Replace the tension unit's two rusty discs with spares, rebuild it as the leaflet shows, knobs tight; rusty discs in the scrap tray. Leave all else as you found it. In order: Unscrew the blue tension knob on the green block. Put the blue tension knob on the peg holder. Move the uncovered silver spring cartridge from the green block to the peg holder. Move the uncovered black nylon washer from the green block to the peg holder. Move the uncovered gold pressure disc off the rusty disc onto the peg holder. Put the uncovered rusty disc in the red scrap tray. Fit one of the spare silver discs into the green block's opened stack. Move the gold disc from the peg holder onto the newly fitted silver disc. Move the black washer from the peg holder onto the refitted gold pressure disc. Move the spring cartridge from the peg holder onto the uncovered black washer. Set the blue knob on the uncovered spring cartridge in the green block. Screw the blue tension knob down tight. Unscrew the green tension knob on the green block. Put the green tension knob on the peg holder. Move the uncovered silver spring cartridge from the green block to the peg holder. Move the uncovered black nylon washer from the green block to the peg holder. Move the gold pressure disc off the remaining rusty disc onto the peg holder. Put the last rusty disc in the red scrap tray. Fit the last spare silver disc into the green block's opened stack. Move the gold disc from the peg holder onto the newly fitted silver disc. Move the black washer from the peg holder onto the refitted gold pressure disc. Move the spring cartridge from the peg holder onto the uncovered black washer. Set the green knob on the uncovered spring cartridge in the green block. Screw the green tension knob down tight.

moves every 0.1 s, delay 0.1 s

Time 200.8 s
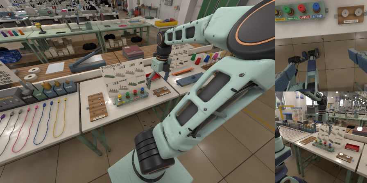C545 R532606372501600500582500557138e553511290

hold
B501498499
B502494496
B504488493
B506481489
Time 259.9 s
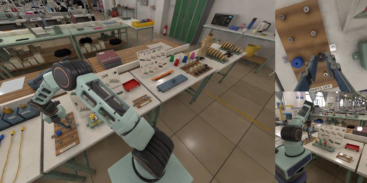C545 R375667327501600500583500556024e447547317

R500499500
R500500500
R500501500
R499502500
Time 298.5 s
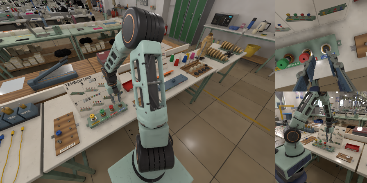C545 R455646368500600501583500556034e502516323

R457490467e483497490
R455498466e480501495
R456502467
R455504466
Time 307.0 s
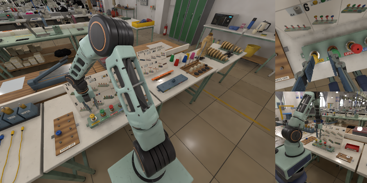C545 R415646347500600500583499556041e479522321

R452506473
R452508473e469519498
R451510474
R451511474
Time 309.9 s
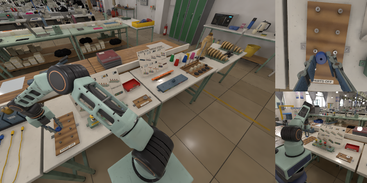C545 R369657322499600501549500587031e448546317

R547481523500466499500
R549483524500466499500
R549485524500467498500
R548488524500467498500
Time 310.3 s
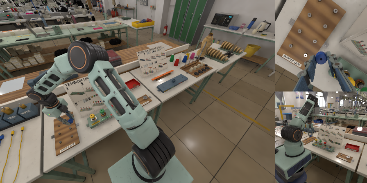C545 R390649332499600501499499600031e466534325

R549490525500467498500e543487518
R550491525500467499500
R550493525499466499500
R549495524500466499500
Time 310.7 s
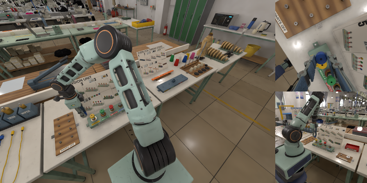C545 R412645343499600500449500586031e486528332

R549497525500467499500
R551498525500467498500
R551500525500466498500e545501508
R551501525500466499500e546504508
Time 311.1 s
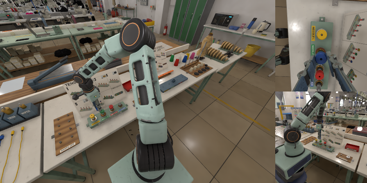C545 R431644352500600500417500556031e500526334

R551503525500466499500e545505506
R550506524500466499500
R546511523500466499500
R540513519500468499500
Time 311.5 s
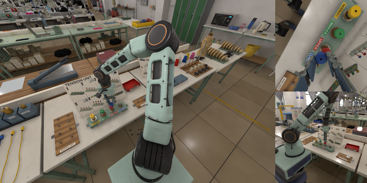C545 R453646363500600500400500507031e521528337

R528512514500474499500
R516508508500481500500
R506504504501490500500
hold
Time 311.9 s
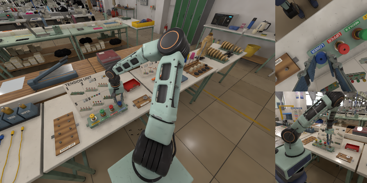C545 R464650369500600500404500471031e532533339

R500500500
hold
hold
R499501504
R497501509
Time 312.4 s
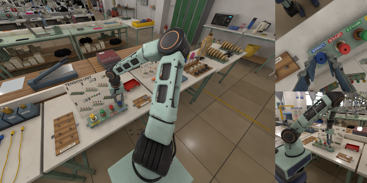C545 R464650369500600500404500471031e532533339

R496501512
R496502511
R498505507
R500508502
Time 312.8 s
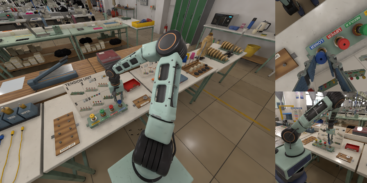C545 R462651374500600500404500471031e531536342

R500508500
R499507500e501507505
R500505500e501506504
hold
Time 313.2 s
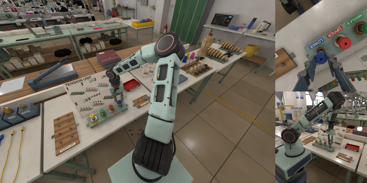C545 R462655374500600500404500471031e531538343

hold
R500501500500525500500
R500501500500550500500
R500501500500557500500
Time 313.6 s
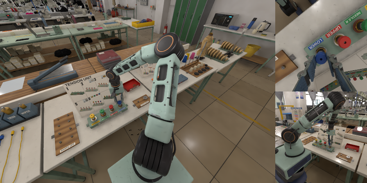C545 R462655374500600500400500497031e527535342

R500501500500559501500
R500500500500558501500e484487491
R500500500500559500500
R500500500500559500500
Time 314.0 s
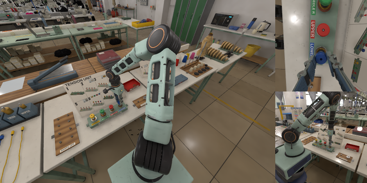C545 R462655374500600500435500576031e520528338

R500500500500558500500
R500500500500558500500e483491492
R500500500500558500500
R499500501500558501500
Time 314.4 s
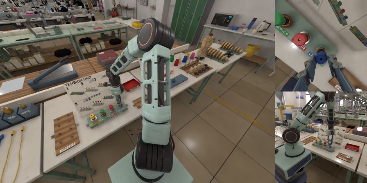C545 R462655374500600500519500598031e512524334

R499500501500559501500
R499500501500558500500
R499500501500559500500
R499500501500558501500
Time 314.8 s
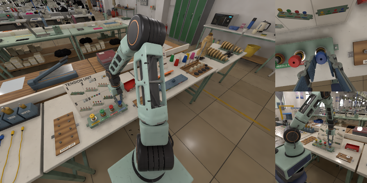C545 R462655374500600499589500546031e502521329

R499500501501558501500e486496492
R499500501501558501500
R499500501500558501500
R499500501500558501500
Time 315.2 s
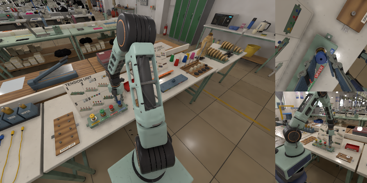C545 R462655374500600500595499470031e497520327

R499500501501559501500
R499500501501558500500
R499500501501559501500
R499500501501558501500e486499492
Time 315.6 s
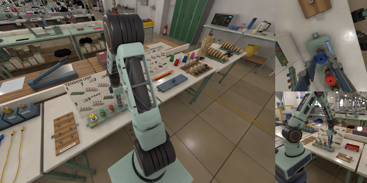C545 R462655374500600499536499407031e489519323

R499499501501553500500
R499499501501534500500
R499499501501508500510
R499499501500477500508
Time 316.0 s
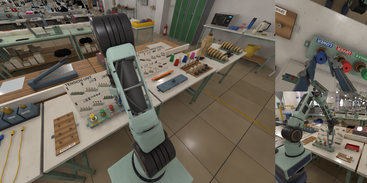C545 R463655374500600500464500407031e484519320

R499500501500452500500
R501501499500442499500
R501501499501440499500e519500508
R500500499500442500500
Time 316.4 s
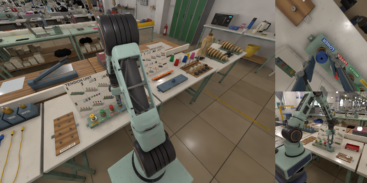C545 R462655374501600500532500405039e490519323

R501500500500441500500
R500500500500442500500
R500500500500442499500
R500501500500441499500
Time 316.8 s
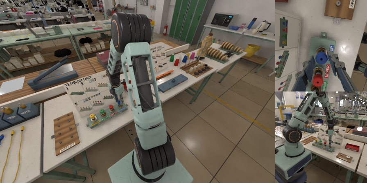C545 R462655374500600500590500456039e496519325

R500501500500442500500e520505511
R500500500500443500500
R501500500500442499500
R500500499500441499500
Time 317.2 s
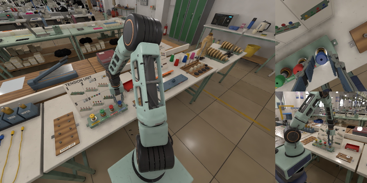C545 R462655374500600500585500552039e505522330

R500500500500441500500
R501501500499441499500e522510512
R500501500500442499500
R500500500500443500500
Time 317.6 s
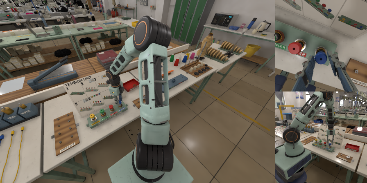C545 R462655374500600500512500599039e514525335

R500500499500442500500
R500501500500441500500e520514511
R500501500500441499500
R500500501500441499500
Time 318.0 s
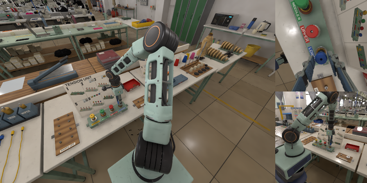C545 R462655374500600500430500571039e522531339

R500500500500442500500
R500501500500441500500e520518510
R500501500500445500487
R500500500500467500500
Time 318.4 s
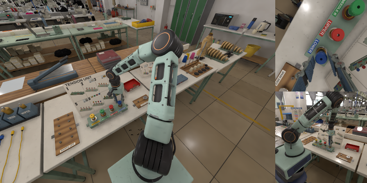C545 R462655374500600500400500501039e528536342

R500500499500488500500
hold
hold
hold
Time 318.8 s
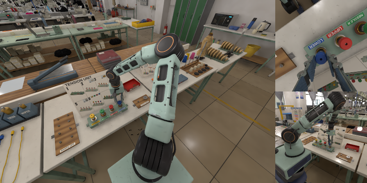C545 R462655374500600500404500471031e531538343

R500500500500525500500
R500500500500550500500
R500500500500559500500e484485492
R500500500500559500500
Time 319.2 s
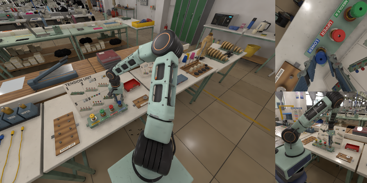C545 R462655374500600500405500530031e526534341

R500500500500558500500
R499500500500558501500
R499499500500558501500
R499499500500558500500e482489491
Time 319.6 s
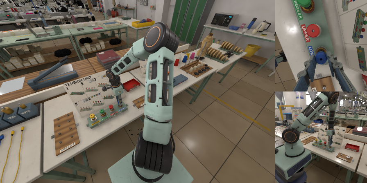C545 R462655374500600500463500593031e517527337

R499499500500559500500
R499499500500559500500
R499499501500558500500
R499499501500559501500
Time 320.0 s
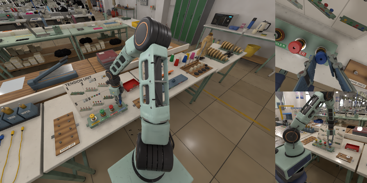C545 R462655374500600499540500591031e511524334

R499499501501558501500e484493491
R499499501500558500500
R499499501500559501500
R499499501501559501500
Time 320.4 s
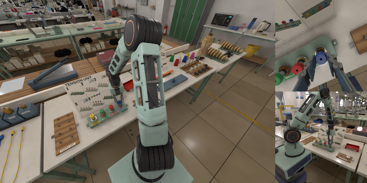C545 R462656374500600499599500515031e501521329

R499499501501559501500
R499499501500558501500
R499499501500559501500e485498492
R499499501501558500500
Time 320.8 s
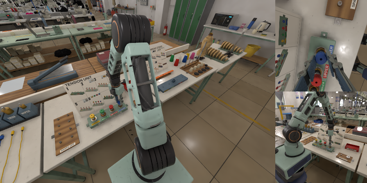C545 R462656374500600499573499431031e494519325

R499499501501558500500
R499499501500558501500
R499499501500559501500e486499492
R499499501500554500500
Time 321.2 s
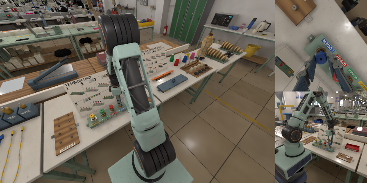C545 R462656374500600499492499400031e486519321

R499499501500533500500
R499499501501508500510
R499499501501477500508
R500499500500452499500
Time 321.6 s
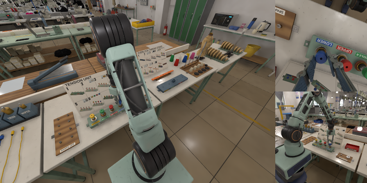C545 R462655374500600500479500402040e485519320

R501501499500443499500
R501501499500441500500e520501510
R501500499500441500500
R501500500500441499500
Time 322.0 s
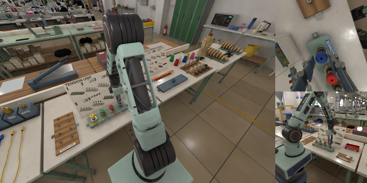C545 R462655374500600500562500422039e492519324

R500500500500442499500
R500501500500442499500e519504511
R501500500500442499500
R500500500500441500500
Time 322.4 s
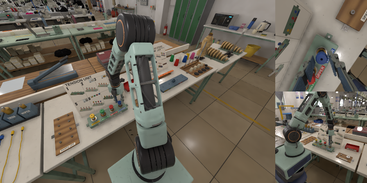C545 R462655374501600500600499500039e500520328

R500500500499442500500
R501501500499442499500
R500501500500441499500
R499500499500441500500e521508510
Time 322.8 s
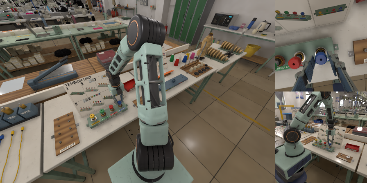C545 R462655374500600500563500578039e507523332

R500500499500442500500
R501500501500441500500
R500501500500442500500
R500501500500442499500e519512511
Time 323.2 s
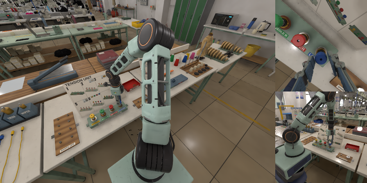C545 R462655374500600500478500597039e516527336

R500500500500443499500
R500500500500442500500
R500500499500442500500
R500501500500442500500e519517510
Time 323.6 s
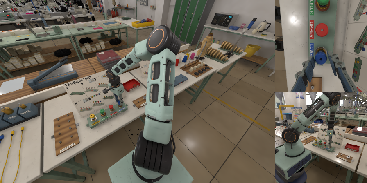C545 R462655374500600500415500553039e523531339

R500501500500442500500
R501500500500446499487
R500500500500466499500
R499501500500489500500
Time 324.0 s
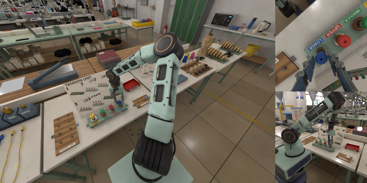C545 R462655374500600500404500472031e530538344

hold
hold
hold
R500500500500525501500e496495497
R500500501500550501500
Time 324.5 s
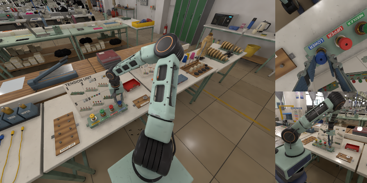C545 R462655374500600500403500476031e529537343

R500500501500558500500
R500500501500559500500
R500500501500558500500e484486491
R500500501500559500500
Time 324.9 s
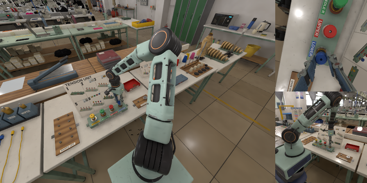C545 R462655374500600499419500559031e522531339

R500500501500559500500
R500500501501559500500
R500500501501559500500e481489490
R500500501500560500500
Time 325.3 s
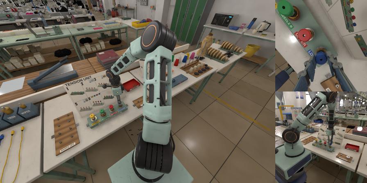C545 R462655374500600499496501600031e514526335

R500500501500559500500
R499500500500558500500
R499500500500559500500
R499500500500558500500e483494491
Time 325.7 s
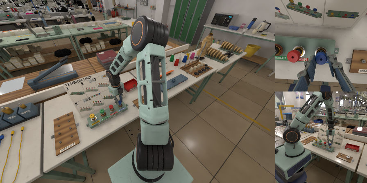C545 R462656374500600499576500564031e505522331

R499499500500557500500
R499499500500558500500
R499499500500559501500
R499499500501558501500
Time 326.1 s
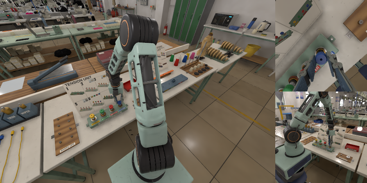C545 R462656374500600499598500481031e497520327

R499499500501559500500
R498499501500558501500e485498493
R498499501500559501500
R498499501500558501500
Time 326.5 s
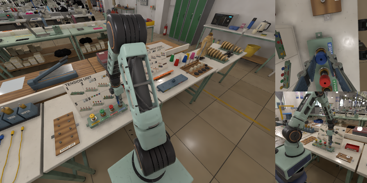C545 R462656374500600499546499411031e490519323

R498499501500558500500
R498499501501554500500e486500492
R498499501501533500500
R498499501501507501510
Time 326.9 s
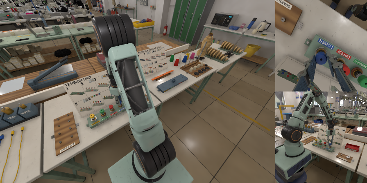C545 R463656374501600499472500404031e485519321

R498499501501477501508
R500500500500452500500
R501501499500443499500
R501501500500441499500
